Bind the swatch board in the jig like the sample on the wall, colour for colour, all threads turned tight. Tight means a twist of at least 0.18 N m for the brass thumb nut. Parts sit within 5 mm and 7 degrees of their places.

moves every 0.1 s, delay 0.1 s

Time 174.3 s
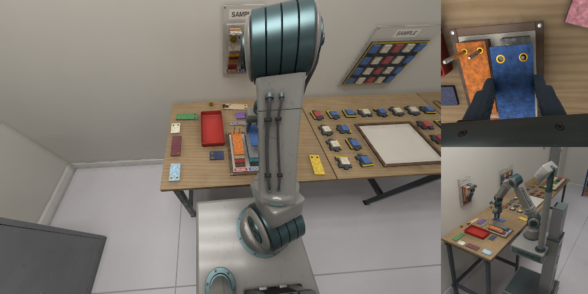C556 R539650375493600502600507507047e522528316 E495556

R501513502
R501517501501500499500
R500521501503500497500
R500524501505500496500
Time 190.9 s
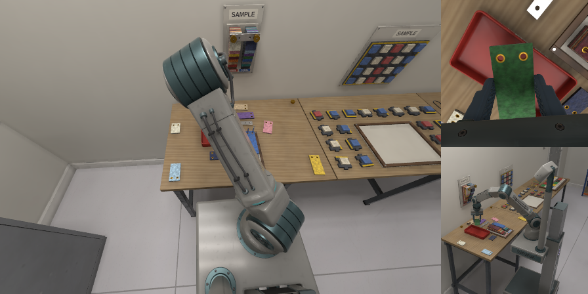C556 R500642397500600505577503436047e494539318 E495556

R549500472499474501500
R550500472500473501500
R550499472500473502500e536482490
R550500472500474502500e533486491
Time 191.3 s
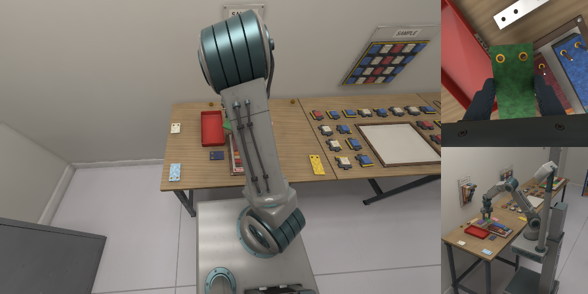C556 R518642387497600504594505465047e506531315 E495556

R546502475500475501500
R540504477500477501500
R529507484500482500500
R518510490500489500500
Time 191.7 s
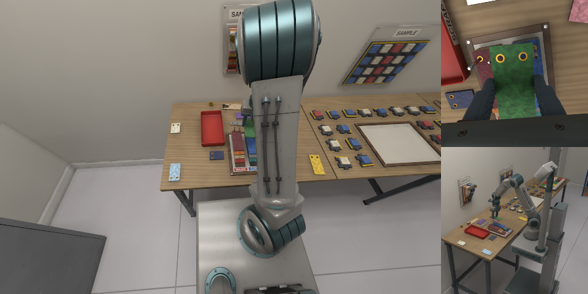C556 R537644376493600502600507501047e521526312 E495556

R508510495500494500500
R503508498
R500506500
R499505501
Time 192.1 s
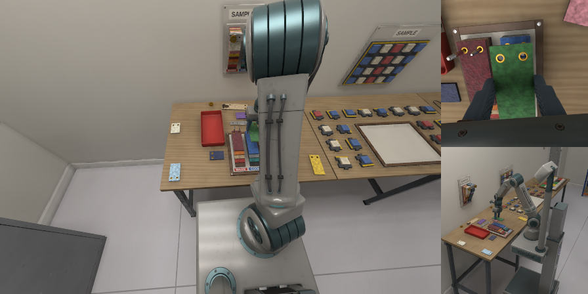C556 R539647374493600502600507507047e522527314 E495556

R500504501
R501504500
hold
R500501500
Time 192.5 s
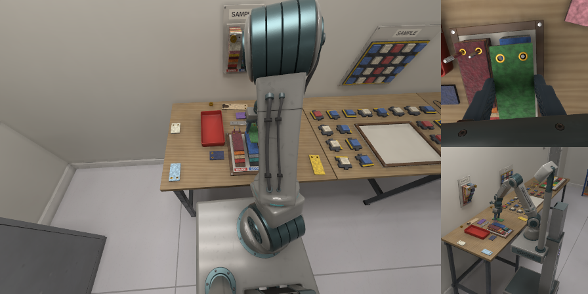C556 R539649374493600502600507507047e522527315 E495556

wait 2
R500503501
R501507501
R501511502
R501513502
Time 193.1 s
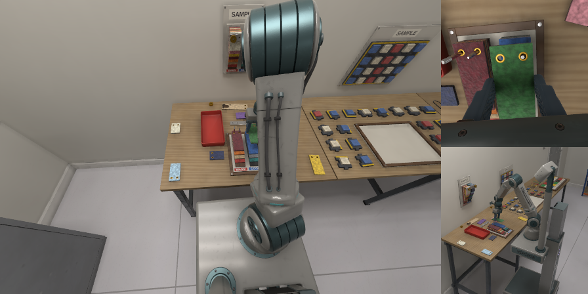C556 R539650375493600502600507507047e522528316 E495556

R500515501502500498500
R500518501504500496500
R500520501505501496500
R500518500505500496500
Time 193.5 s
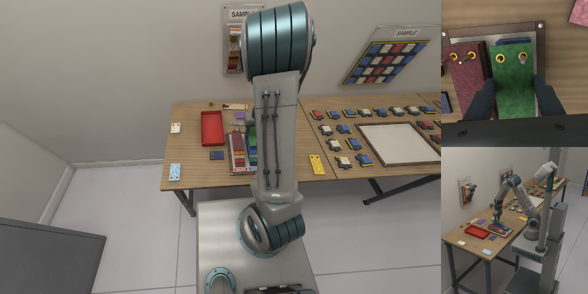C556 R539656374495600504600504507047e521530320 E495556

R500513500504500497500
R500507500502500498512
R500503500
hold
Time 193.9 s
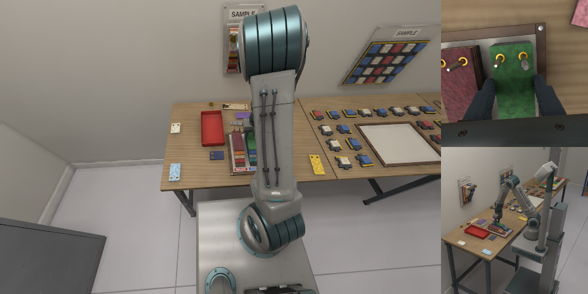C556 R539662374500600510600500507055e520531321 E495556

hold
hold
hold
R500493500
R500486500
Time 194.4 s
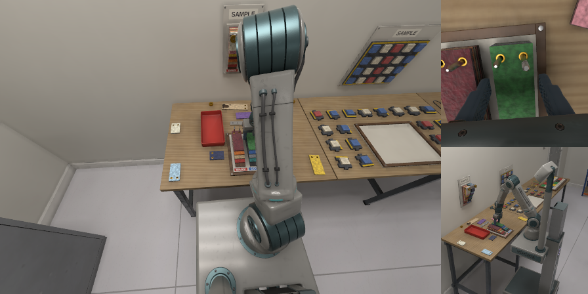C556 R539662374500600510600500507059e520531322 E495556

R504484498
R511488495500501500500
R522493491
R533497487500501500500
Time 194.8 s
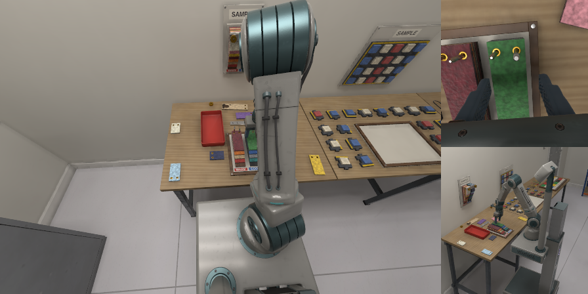C556 R542656373500600510600500506059e521529317 E495556

R543500483500502500500
R549501480500502500500
R552500478500502500500e524498499
R553500478500502500500
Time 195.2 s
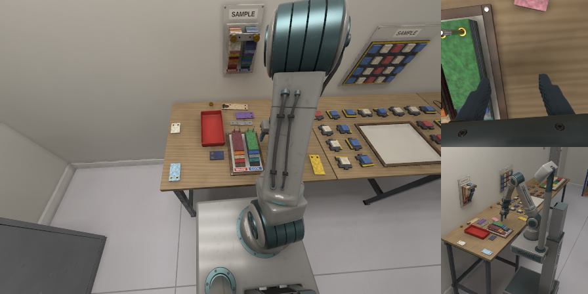C556 R560656366500599510600500504059e530527316 E495556

R552500479500502500500
R552500479500502499500
R552500478500502499500
R552500478500502500500
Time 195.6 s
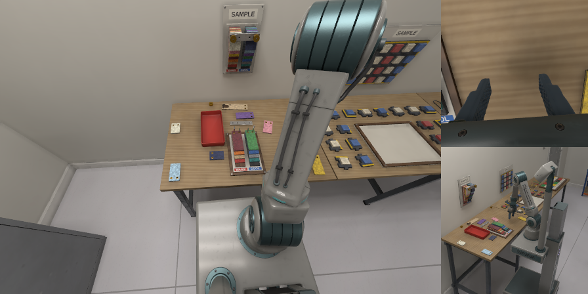C556 R582656357500599510600500501059e541527316 E495556

R552500479500502500500
R552500479499502499500
R547502480499502499500
R541504483500502500500
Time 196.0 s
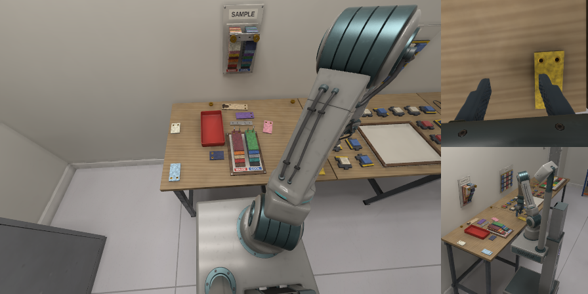C556 R604656348500600510600500498059e553529316 E495556

R530508488500502500500
R518510493
R508508497
hold
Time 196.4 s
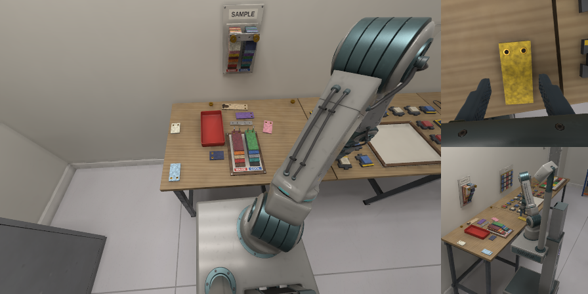C556 R615660343500600509600500496059e563533318 E495556

hold
hold
hold
R500509500
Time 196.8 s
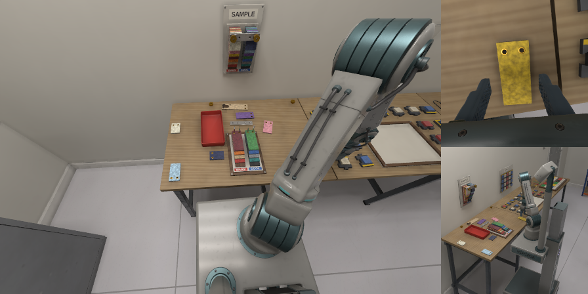C556 R615660343500600509600500496059e563533318 E495556

R500518501e508509510
R500523501e511512512
R500522501
R500518500
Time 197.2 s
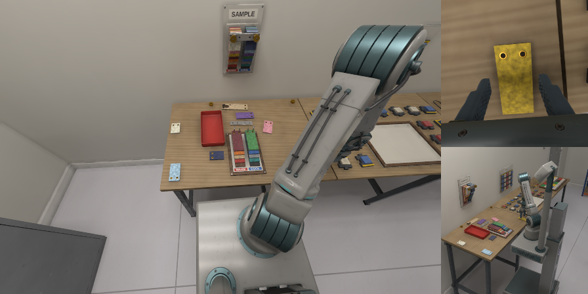C556 R615667343500600509600500496059e566536321 E495556

R500514500
R500508500
R500504500
hold
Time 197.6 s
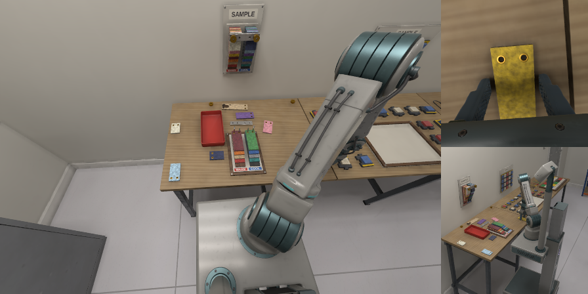C556 R615673343500600509600500496059e570539323 E495556

hold
R500500500500500500460
R500500500500500500460
R500500500500500500460
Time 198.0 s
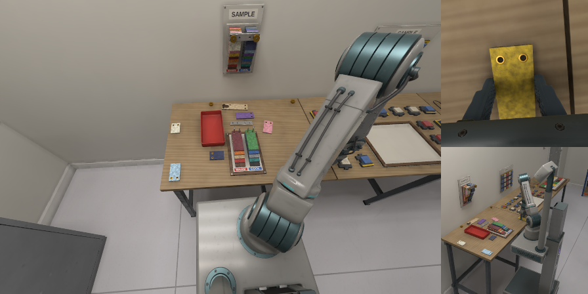C556 R615673343500600509600500496047e570539323 E495556

R500500500500500500490
R500500500500500500490
R500500500500500500490
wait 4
R496495501
R491489502
R484480505
R476472508499499501500
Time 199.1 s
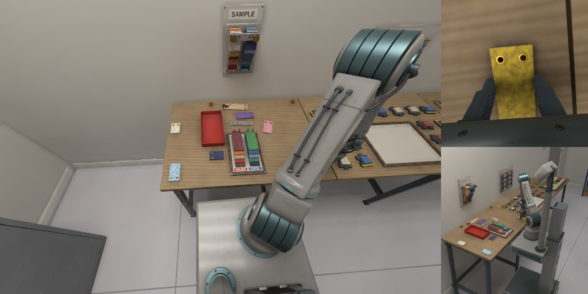C556 R612670344500600509600500496047e568538322 E495556

R468465511
R462463512499499501500
R459462513499498501500
R458464513499498502500
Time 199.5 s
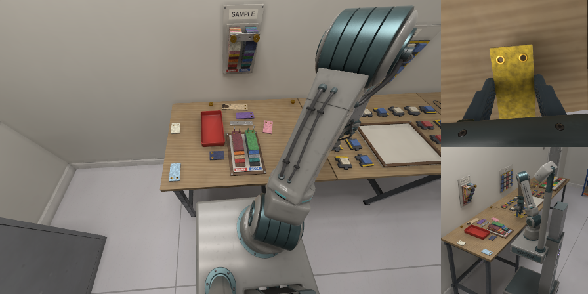C556 R599655348500600508600501498047e553529317 E495556

R458469513499499502500
R458477513499499502500
R457487514498498501500e478494487
R457494514e481497494
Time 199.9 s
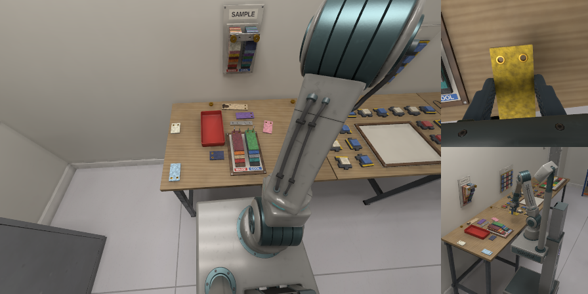C556 R579643355497600507600502500047e538522305 E495556

R457498514499499501500
R459499514499499502500
R459500514
R458501515499498501500
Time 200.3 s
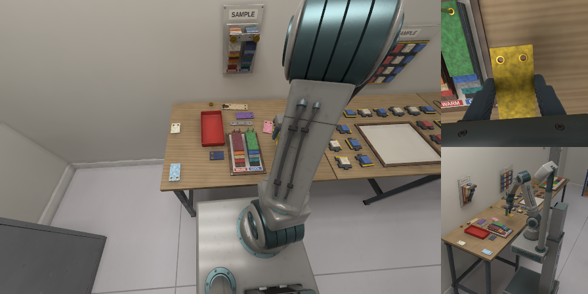C556 R564642360496600505600504501047e534521304 E495556

R457500514499498501500
R458500514
R458500513500499502500
R458500513499498502500
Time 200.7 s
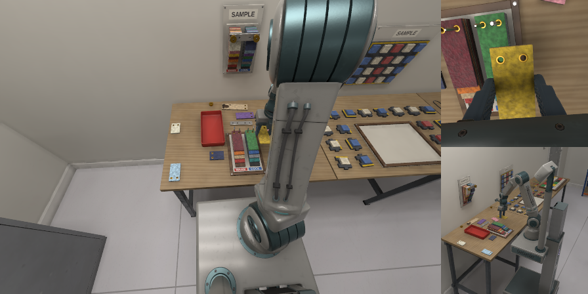C556 R546643366495600504600504503047e528522304 E495556

R458500514
R460501513499499501500
R465503511500499501500
R473506509500499501500e485506508
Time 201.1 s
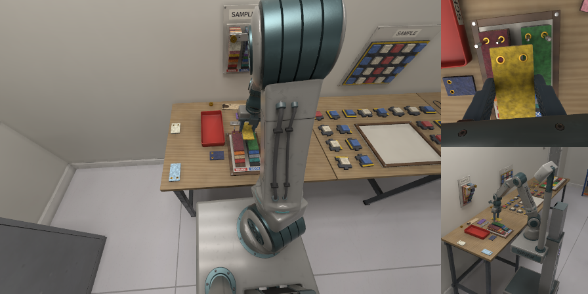C556 R527643372494600502600506505047e521524307 E495556

R481509507500499501500
R488509504
R496507501
R499506500
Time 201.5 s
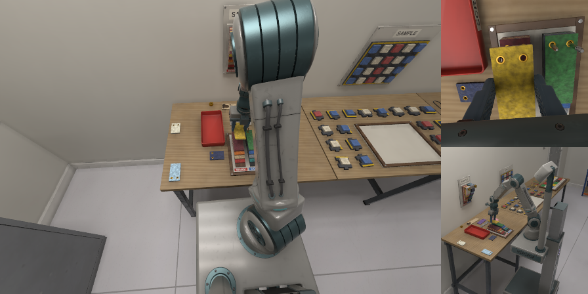C556 R522647374493600502600507506047e517526310 E495556

R500505500
R500505500
R501505500
R501504500
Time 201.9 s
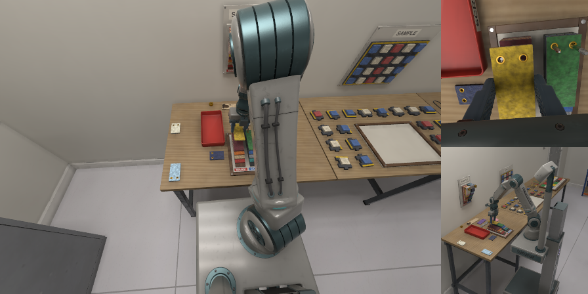C556 R522649374493600502600507506047e517527312 E495556

R500502500
hold
hold
R501504501
R501507501
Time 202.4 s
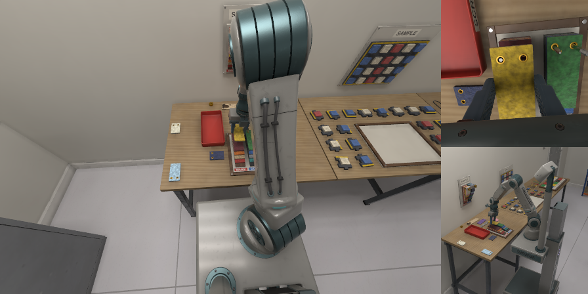C556 R522650374493600502600507506047e517527312 E495556

R501510502
R501513502500500499500
R500518501503500496500
R500522500506500494500
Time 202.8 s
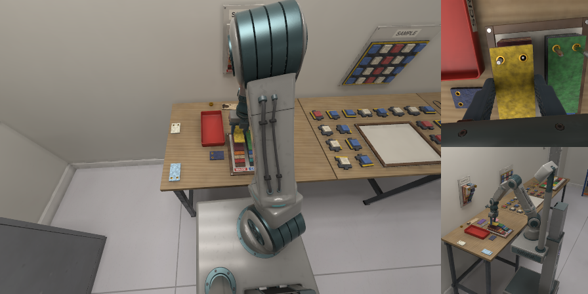C556 R522654374493600502600507507047e515529316 E495556

R500518500506500495500
R500511500504500497512
hold
hold
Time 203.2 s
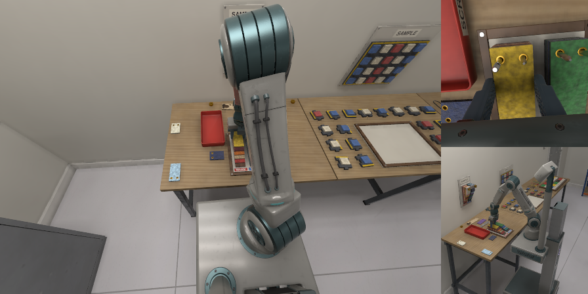C556 R522660374499600510600500507047e513530317 E495556

R500500500
hold
hold
R500493500
R500483500500501500500
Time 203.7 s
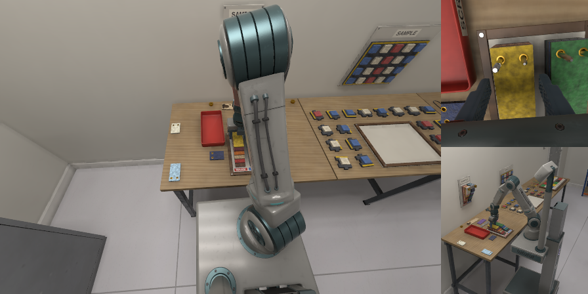C556 R522660374500600510600500507059e513530317 E495556

R501469504500505500500
R503461509500510500500
R507461520500520500500
R511469531500529500500
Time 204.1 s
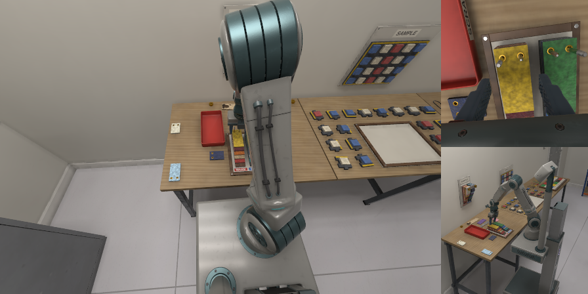C556 R522649376500599510600500500059e514526310 E495556

R514483541500536500500e479516520
R515494546500540500500
R515502547500541500500
R517507548500541500500
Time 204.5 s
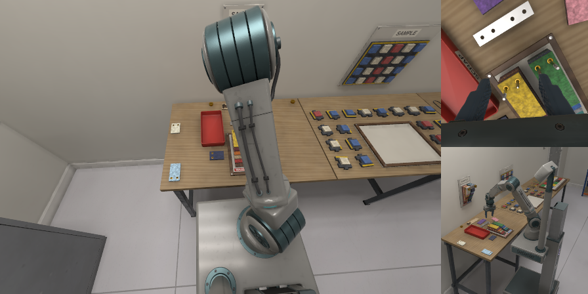C556 R527640391505599509588500453059e506532316 E495556

R517518548500541500500
R516529547500541500500
R514537543500539500500
R512537537501535500500
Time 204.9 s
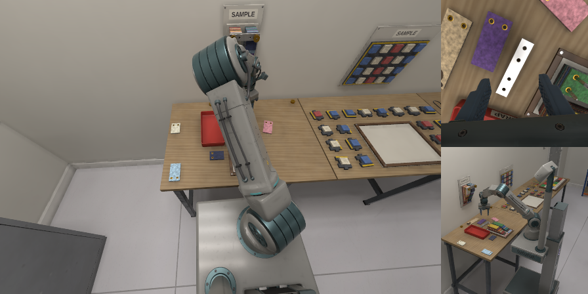C556 R535649413510599503539499408059e500555340 E495556

R509530527501526500500
R506519517501517500500
R503508508501509500500
R501502502
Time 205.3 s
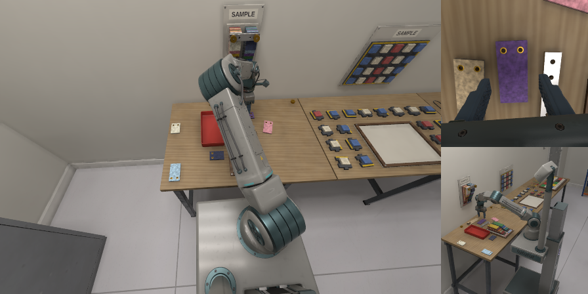C556 R539660423511599500506499400059e501567349 E495556

hold
hold
R499509500
R499518499
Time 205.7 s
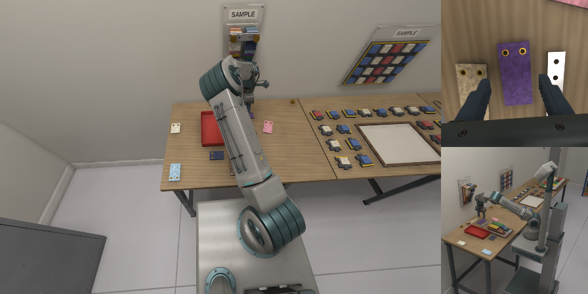C556 R539660424511599500505500400059e501567349 E495556

R500524499e496513505
R500522499500499500500
R499518499
R500513500
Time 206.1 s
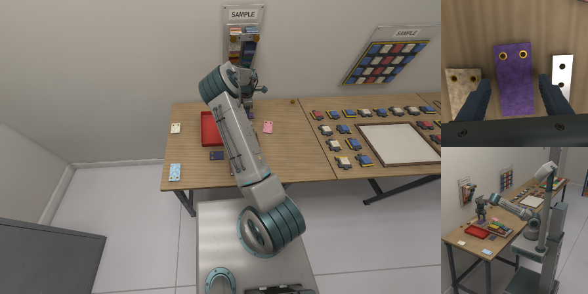C556 R538670423511599500506500400059e500572351 E495556

R500508500
R500504500
R500501500
hold
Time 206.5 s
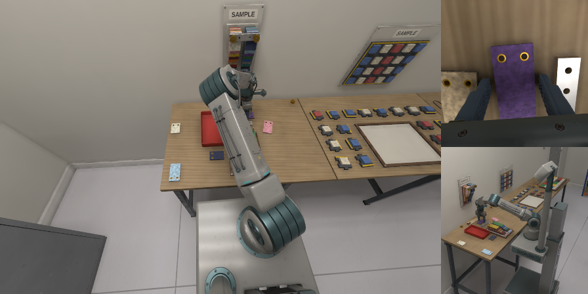C556 R538673423511599500506500400059e500574351 E495556

R500500500500500500460
R500500500500500500460
R500500500500500500460
R500500500500500500490
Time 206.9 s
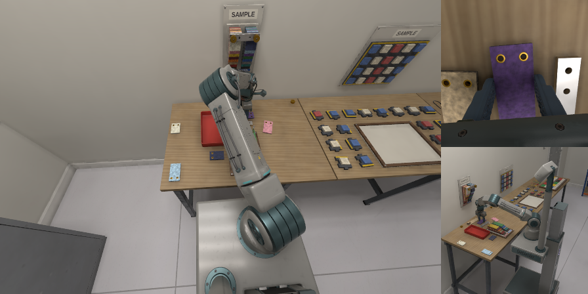C556 R538673423511599500506500400047e500574352 E495556

R500500500500500500490
R500500500500500500490
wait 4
R500492500
R500483499
R500469495500496500500
R501459490500490501500
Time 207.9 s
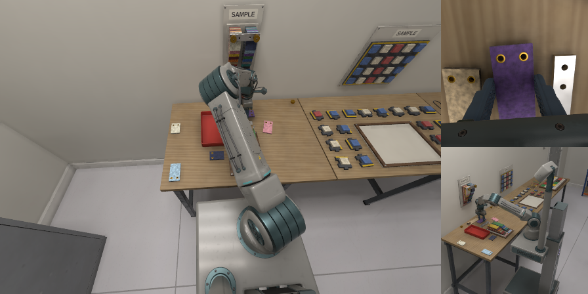C556 R538666422511599501508500400047e500569349 E495556

R501451481500480502500
R501452470499471503500
R501459461499464503500
R501468456499461503500e517452461
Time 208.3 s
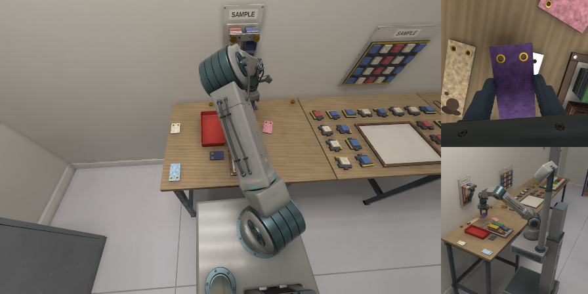C556 R539647411506600504545501411047e504549337 E495556

R501481454499459504500e520459463
R501493453499459504500
R502499454500459503500
R502500454500459503500
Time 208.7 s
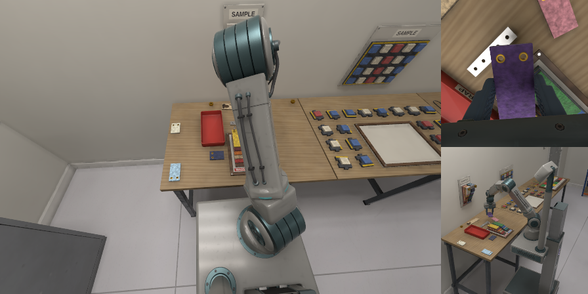C556 R539642394499600504583503445047e511536325 E495556

R501502457500461503500
R501504463500464502500
R501508474500473501500
R500511483499483501500
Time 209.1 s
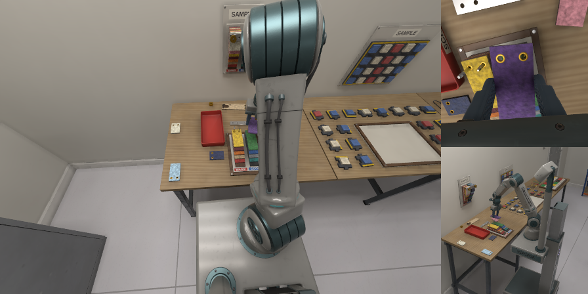C556 R539643378493600503600507496047e521527314 E495556

R500510492499492500500
R500507498
R500505500
R500505500
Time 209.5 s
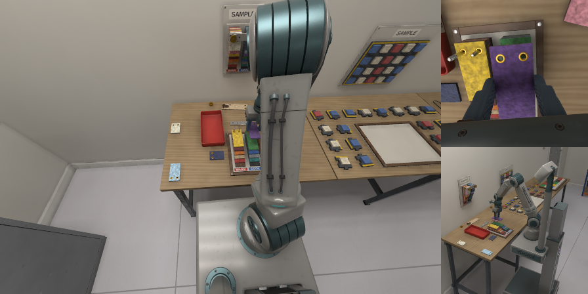C556 R539647375493600501600507507047e523526314 E495556

R500505500
R500504500
R500503500
hold
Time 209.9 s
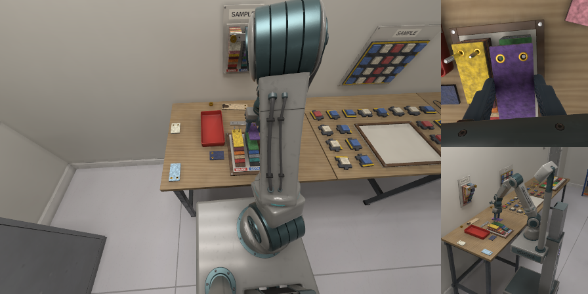C556 R539649374493600501600507506047e523527315 E495556

hold
hold
R501503501
R502507502
R501510502
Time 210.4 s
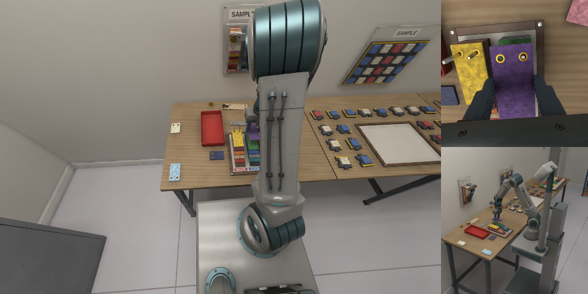C556 R539650375493600501600507506047e523527316 E495556

R501513502501500500500
R500519501504500497500
R499523500507500494500
R499520500506500494500
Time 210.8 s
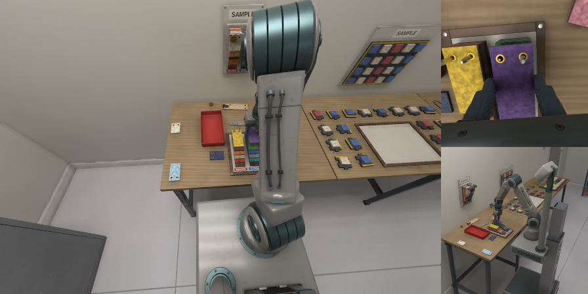C556 R539656375495600505600504507047e523529319 E495556

R500512500503500497512
hold
hold
hold
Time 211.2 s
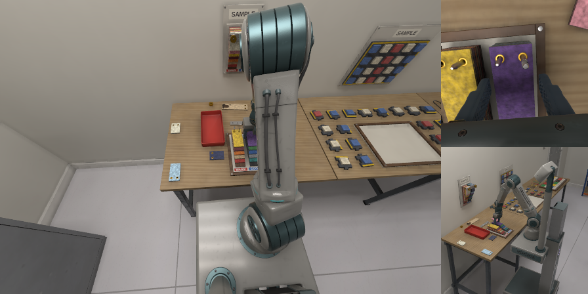C556 R539660374499600509600500507059e521530320 E495556

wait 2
R500496500
R500490500
R501481500
R502473502500501500500e496490481
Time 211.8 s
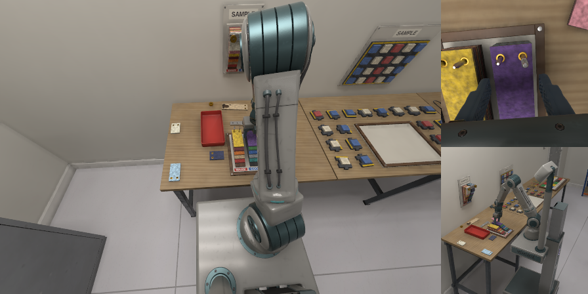C556 R539658374499600509600500507059e521529319 E495556

R507467506500503500500e497491481
R512467511500504500500e500493486
R520475518500506500500
R525486523500508499500
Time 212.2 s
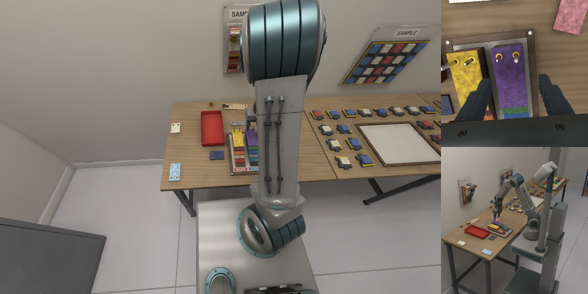C556 R542646377500600510600500503059e521526312 E495556

R529502527500509499500
R531515529500509500500
R531526530500509500500
R530531529501509500500
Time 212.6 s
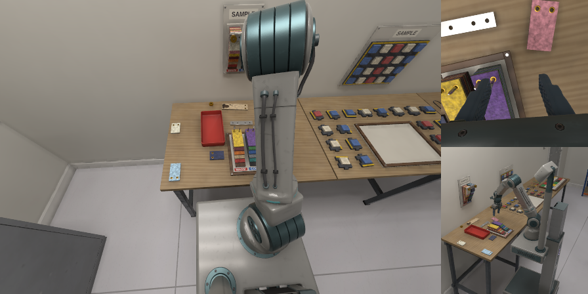C556 R555646389501600509599500489059e523533325 E495556

R526530525501509500500
R522525520501507500500
R514518513500505500500
R508511508500503500500
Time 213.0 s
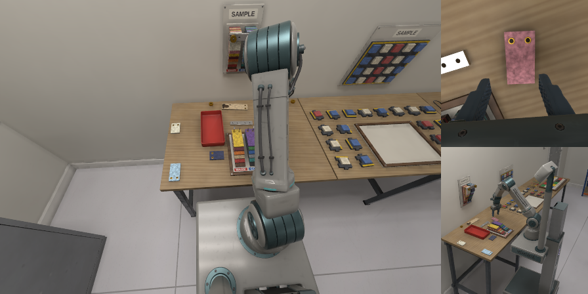C556 R565658399502600509598500478059e527543337 E495556

R504505504
R502501501
hold
hold
